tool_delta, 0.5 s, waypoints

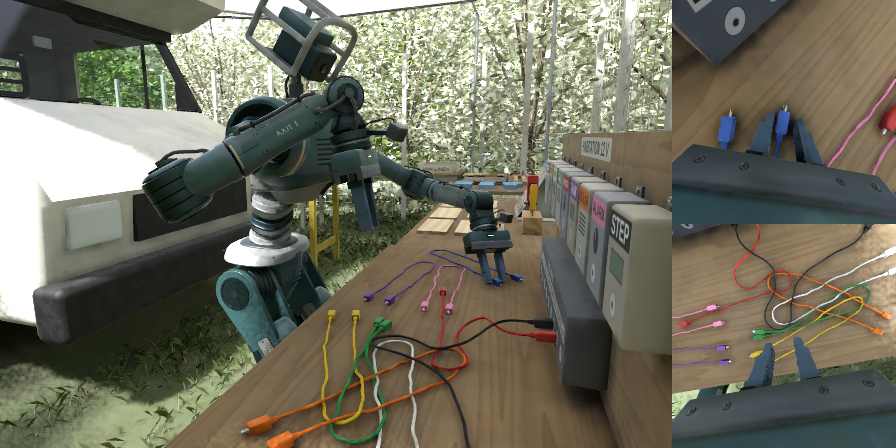R 53 138 761, 20 98 -7, -34 0 -94, 28. L 394 352 1109, 8 86 -50, -99 0 -17, 28. Base. Camera 368, 0 18 98, 100 2 0

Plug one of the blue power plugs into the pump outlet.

R500500500 L496499500500499499472 B500500500
